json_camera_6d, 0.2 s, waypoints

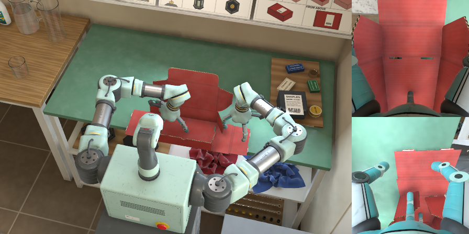R 278 52 1880, 2 61 79, -70 57 -43, 99, tips 0 -58 147, 50 29 147, -50 28 147. L -59 32 1907, -31 53 79, -29 -84 45, 142, tips 0 109 127, 95 -55 129, -95 -55 129. Base. Camera 1553, -1 -62 -79
{"right": {"position": [0.278, 0.052, 1.880], "rotation": [0.717, 0.543, -0.438, -0.697, 0.574, -0.429], "gripper": 0.099, "thumb": [0.000, -0.058, 0.147], "index": [0.050, 0.029, 0.147], "middle": [-0.050, 0.028, 0.147]}, "left": {"position": [-0.059, 0.032, 1.907], "rotation": [-0.909, 0.088, -0.408, -0.285, -0.845, 0.453], "gripper": 0.142, "thumb": [0.000, 0.109, 0.127], "index": [0.095, -0.055, 0.129], "middle": [-0.095, -0.055, 0.129]}, "base": [0.000, 0.000, 0.000]}

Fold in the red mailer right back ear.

{"right": {"position": [0.208, 0.060, 1.874], "rotation": [0.583, 0.633, -0.509, -0.812, 0.466, -0.351], "gripper": 0.100, "thumb": [0.000, -0.058, 0.146], "index": [0.050, 0.029, 0.146], "middle": [-0.050, 0.029, 0.146]}, "left": {"position": [-0.061, 0.034, 1.911], "rotation": [-0.901, 0.077, -0.427, -0.281, -0.852, 0.441], "gripper": 0.142, "thumb": [0.000, 0.109, 0.127], "index": [0.096, -0.056, 0.128], "middle": [-0.094, -0.054, 0.130]}, "base": [0.000, 0.000, 0.000]}
